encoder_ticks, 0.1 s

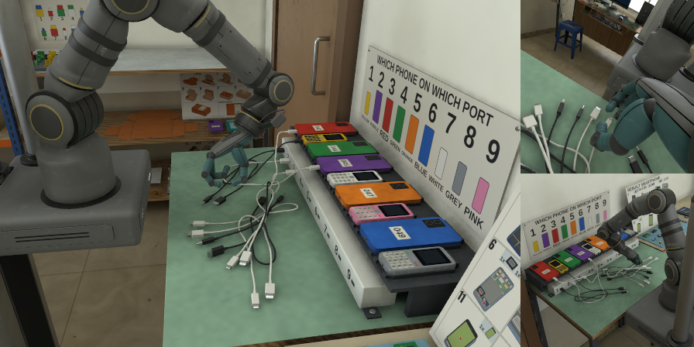R joints 23 28 30 109 154 -89 26, 343 -62 95, 2 -37 -93, -100 -4 0, 9, tips 14 24 90, 15 55 91, 6 36 62. Torso joints 565. Base. Camera 297 -776 502, 14 88 -46, 99 -15 1
2305,2369,2391,3294,3797,1037,2342,9,14,24,90,15,55,91,6,36,62,565,0,0,2048

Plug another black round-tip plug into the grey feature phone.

2328,2394,2362,3254,3856,1022,2400,9,14,23,90,15,55,91,6,37,62,565,0,0,2048
